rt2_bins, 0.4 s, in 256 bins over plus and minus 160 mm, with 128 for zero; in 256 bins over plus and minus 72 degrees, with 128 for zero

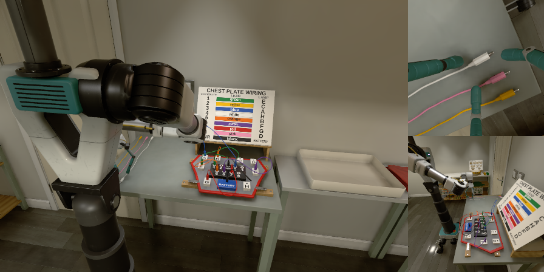R 392 143 894, -3 -1 -100, -52 86 1, 55, tips 0 -26 200, 39 22 199, -26 15 200. Base. Camera -415 -365 1549, 88 12 -46, 14 -99 2

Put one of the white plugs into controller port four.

0 133 128 120 128 128 128 182 128 131 129 128 128 128 130 126 129 128 128 128
